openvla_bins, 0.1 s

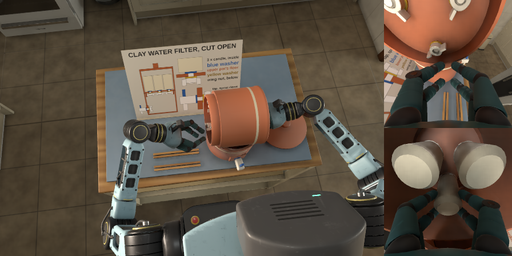R 174 -20 968, -96 22 18, -13 -90 41, 35, tips 18 -26 131, 19 26 131, -19 24 130, -19 -24 130. L 22 31 978, 85 10 51, 13 91 -39, 10, tips 19 13 132, 19 -13 131, -19 -13 131, -19 13 131. Base. Camera 1941, 0 -32 -95

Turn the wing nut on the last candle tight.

128 128 128 128 128 128 46 128 128 128 128 128 128 128 128 128 128 128 128 128 128 127 127 128 128 22 128 128 128 128 128 128 128 128 128 128 128 128 128 128 128
